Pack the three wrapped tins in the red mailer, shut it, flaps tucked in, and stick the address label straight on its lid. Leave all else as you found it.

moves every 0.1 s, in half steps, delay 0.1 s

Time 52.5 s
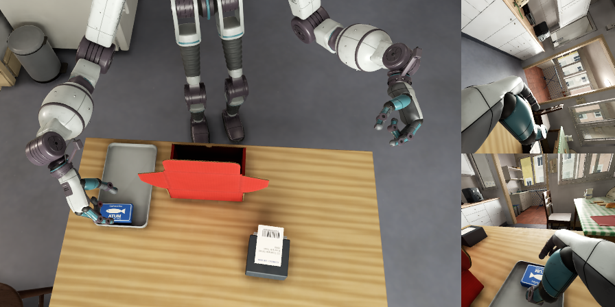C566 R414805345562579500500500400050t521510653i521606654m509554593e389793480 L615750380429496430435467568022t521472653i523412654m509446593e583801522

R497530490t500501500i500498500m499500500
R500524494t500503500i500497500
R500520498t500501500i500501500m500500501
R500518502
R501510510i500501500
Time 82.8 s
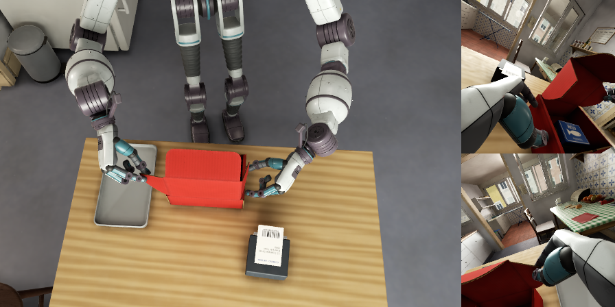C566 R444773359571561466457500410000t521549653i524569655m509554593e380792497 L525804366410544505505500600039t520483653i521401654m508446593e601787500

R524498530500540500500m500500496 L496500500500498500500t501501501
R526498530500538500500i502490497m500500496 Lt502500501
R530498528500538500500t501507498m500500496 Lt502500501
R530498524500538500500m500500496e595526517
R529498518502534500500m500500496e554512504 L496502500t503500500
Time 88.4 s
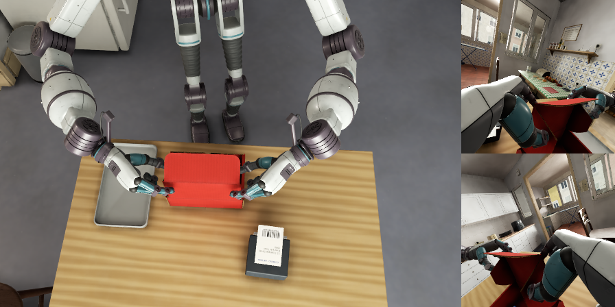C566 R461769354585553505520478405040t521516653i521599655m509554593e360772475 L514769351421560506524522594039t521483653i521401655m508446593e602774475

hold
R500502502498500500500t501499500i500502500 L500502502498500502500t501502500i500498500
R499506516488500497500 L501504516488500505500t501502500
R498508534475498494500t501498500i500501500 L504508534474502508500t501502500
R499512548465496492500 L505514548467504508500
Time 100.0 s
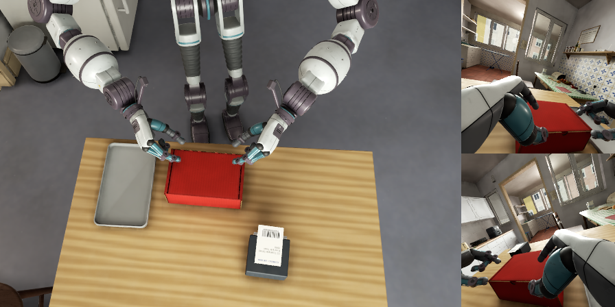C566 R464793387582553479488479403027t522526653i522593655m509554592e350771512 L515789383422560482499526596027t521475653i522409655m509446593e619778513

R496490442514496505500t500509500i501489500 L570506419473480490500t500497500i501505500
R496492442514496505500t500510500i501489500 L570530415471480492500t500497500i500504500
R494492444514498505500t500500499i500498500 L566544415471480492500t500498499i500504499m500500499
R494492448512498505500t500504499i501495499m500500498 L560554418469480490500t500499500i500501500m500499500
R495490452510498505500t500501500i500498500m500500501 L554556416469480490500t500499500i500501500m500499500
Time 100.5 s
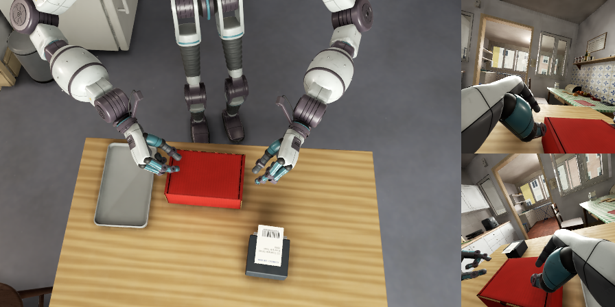C566 R463790373580559488491491401007t522539653i523578655m509554592e345762491 L532791363432560457487547587014t522466653i523418655m509446593e614781511

R496494470506498504500i501496500e493474456 L540552413469478490500t500496499i500504499m500500499
R499498488t500500501i500500501 L528542412471480490500t500499500i500501500m500501500
Rt500503499i500497499m500500499 L509524425479484491500i500499500
Rt500501500i500499500m499500500 L500506442488490495500m500500501
Rt500502499i500498499 L496502468
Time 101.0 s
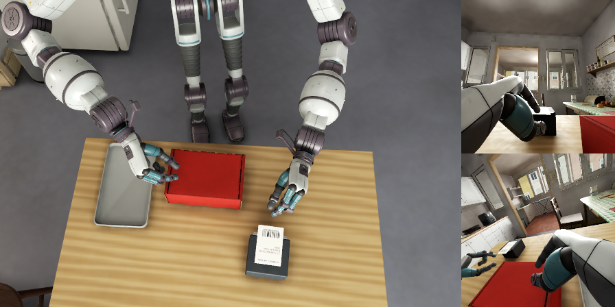C566 R462789367579561492493496400004t522540653i524575655m509554593e344757482 L542802340445552434480568571011t522465653i523420654m509446593e601787502

Rt500504499i501496499m500500498
Rt500508498i501492498m501499496
Rt500508498
Rt500505499m500500496
Rt500494502i499507502m499501504
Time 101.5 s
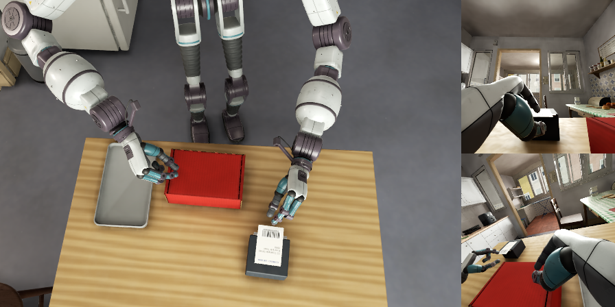C566 R462788367579561492493496400000t522548651i525567653m509553589e344757482 L541802336447551432479570569012t521465653i523419654m509446593e598788499

L499500492t500496500i500502500
Rm500500503 L499502482t500495500i500503500
Rm500501501 L498502472t500495500i500503500
L496504470t500495500i501504500
L496500470t500496500
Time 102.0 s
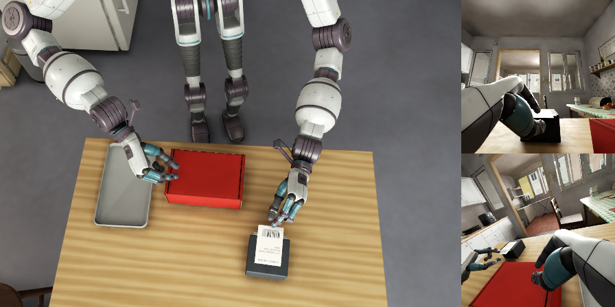C566 R462788367579561491493496400001t522542653i524574655m508554592e344757482 L541802333447551432479570569007t522461653i523421655m509446593e597787496

L496500472t500496500i501504500
L496500478t500496500
Lt500496500i500503501
L502500498t500496500i500503501
Lt499496500i500505500
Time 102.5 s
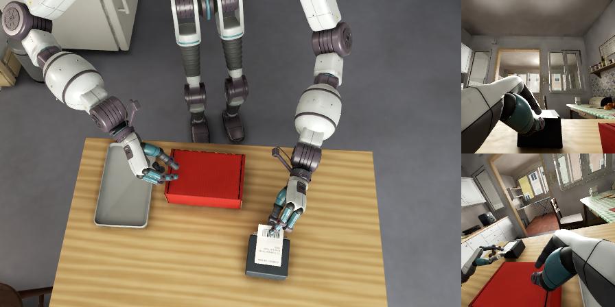C566 R462789367579561492493496400002t522542653i524574655m508555593e344757482 L540803327447551432479570569000t522455653i524426655m509446593e596785490

Lt500495500i501507500
L500500500t500496500i501507500
Lt500497499i500504498m500500499
Lt501493497i501508496m500500497
Lt501488495i502511495m500501496
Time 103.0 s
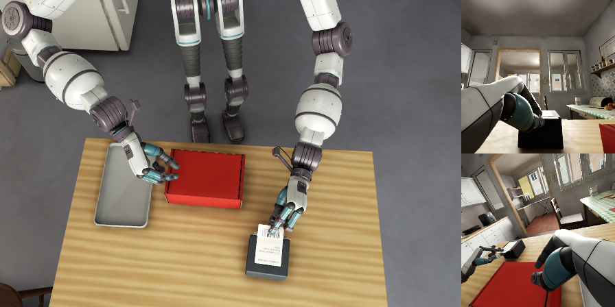C566 R462788367579561491493496400002t522542653i524574655m508555593e344757482 L541802327447551432479570569000t521452654i524431656m509446593e596785490

Li502512496m500500496
L500492500i502513496m500500496
L500476500t501491497m500500496
L502456500m500500496
L502442500m500500496
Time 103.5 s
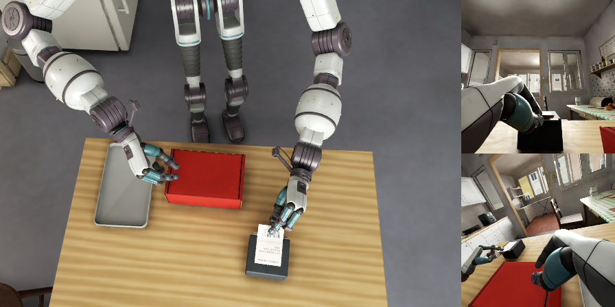C566 R462789367579561492493496400002t522542653i524574655m508555593e344757482 L540800327447551432479570569000t521449652i525432655m509446587e596786490

L504430494t501493498i501508497m500500496
L503424488t501497499i501504498m500500496
L499428490t501498500i501503499m500499497
L488442503m500499499
L468460524
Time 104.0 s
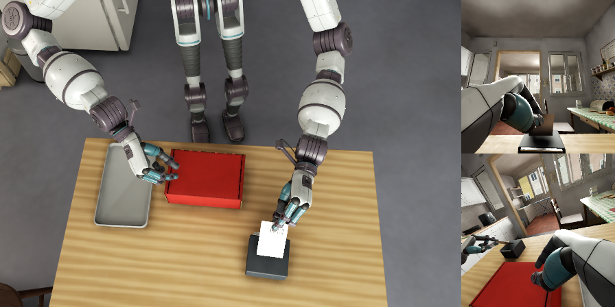C566 R462788367579561491493496400002t522542653i524574655m508555593e344757482 L541783325447551432479570569000t522449652i525432655m509445580e596785488

L447470548498500500500m500500501
L434478565498498500500t500497499
L429482571i500505498
L427486571498498502500t501496498i501506498
L427490569498498502500t501494498i501507498m500500499
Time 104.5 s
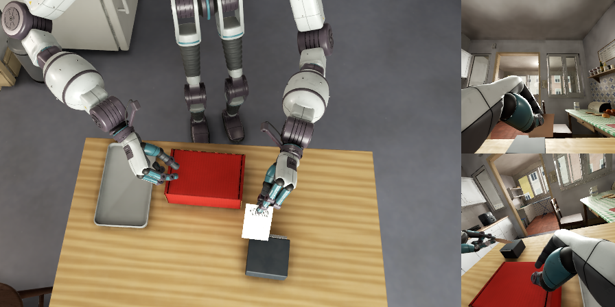C566 R462789367579561492493496400002t522542653i524574655m508555593e344757482 L528776337447551432479570568000t521449653i525432655m509445581e582796498

L429494569t501493497i501508497m500499498e420538560
L427496569500498500500t501497499i500504499e422532560
L427498569i500503499e418528562
L425502571500498500500m500501501e410524566
L427502569500498500500i501504498e412518566
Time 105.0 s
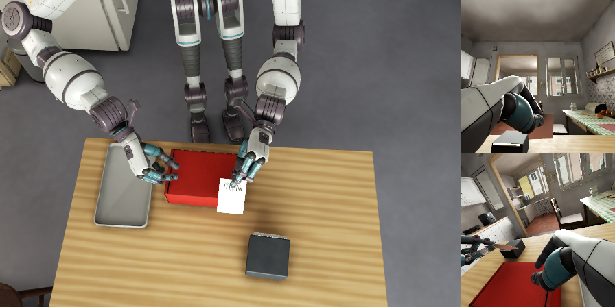C566 R462789367579561492493496400002t522542653i524574655m508555593e344757482 L509774355448550431477570568000t521449652i525433655m509444579e560805514

L429502567502498500500m500501502e413514568
L436502561502498500500m500500501e422508562
L447502550i500503499e438504553
L464502533500498500500e460500535
R500500500 Le483500515
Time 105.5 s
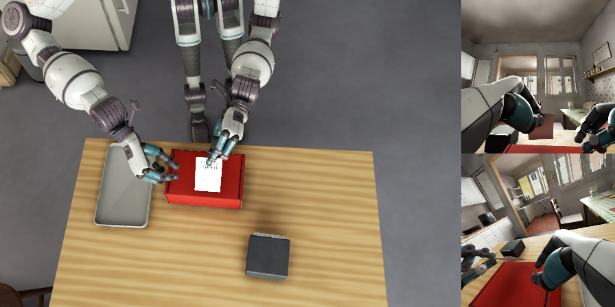C566 R462789367579561492493496400002t522542653i524574655m508555593e344757482 L492775371450551430476570568000t522449652i525432654m509445581e539808530

L496502502m500500501
hold
hold
hold
hold
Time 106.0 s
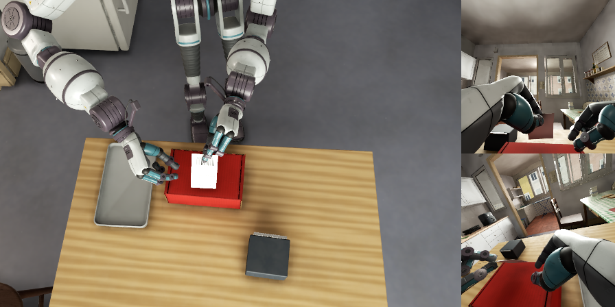C566 R462788367579561492493496400002t522542653i524574655m508555593e344757482 L490775373450551430475570567000t522449652i525432654m509445582e536808532

L500500502
hold
hold
hold
L500522502498504496500
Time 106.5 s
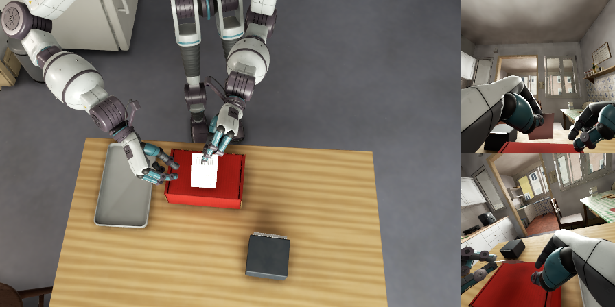C566 R462788367579561492493496400002t522542653i524574655m508555593e344757483 L490775373450551430475570567000t522449652i525432654m509445582e536808532

L500544506496506494500
L503556510496506494500i500505499
L501550512498506496500i500504499
L499548514
L499544514
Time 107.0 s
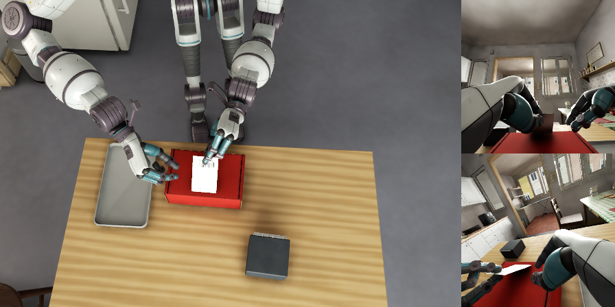C566 R462788367579561492493496400002t522542653i524574655m508555593e344757482 L490784375450551430481572567000t522449652i525433655m509445582e545808535

L499540512
L500530506
L500516502
hold
L500502500
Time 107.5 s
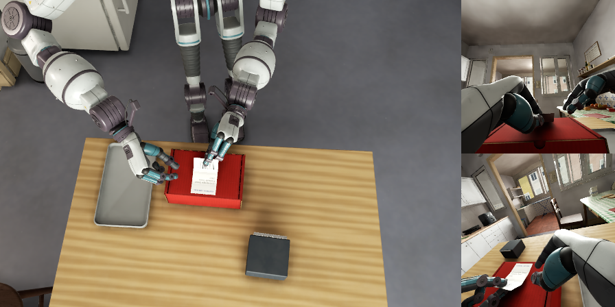C566 R462788367579561492493496400002t522542653i524574655m508555593e344757483 L490793378449551431481572567000t522449652i525433655m509445582e547808539

hold
hold
hold
hold
L502498498
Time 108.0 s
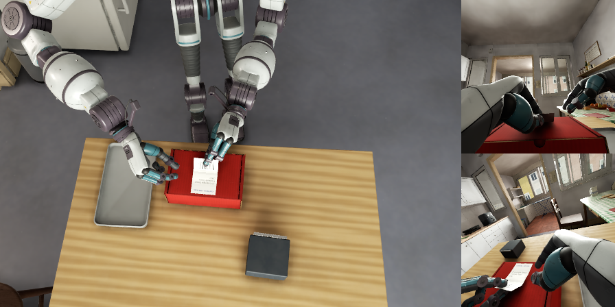C566 R462788367579561492493496400002t522542653i524574655m508555593e344757483 L490793378449551431481572567000t522449652i525433655m509445582e547808539

hold
hold
hold
R528500496510500505500 L501500508
R555498490521500511500 L501500514
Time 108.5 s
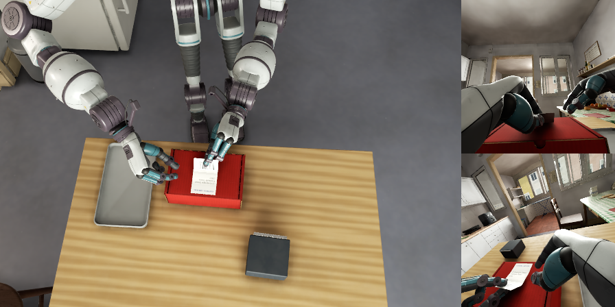C566 R462789367579561492493496400002t522542653i524574655m508555593e344757483 L490793377449551431482572567000t522449652i525433655m509445582e547808538

R575496487527498512500 L503502512
R577498487527498514500 L502500504498500500500
R573500489527496512500 Li501504499
R565504489523496510500 Lt502495498i501505498m500500499
R544516493515498507500 Lt501497499i500504499
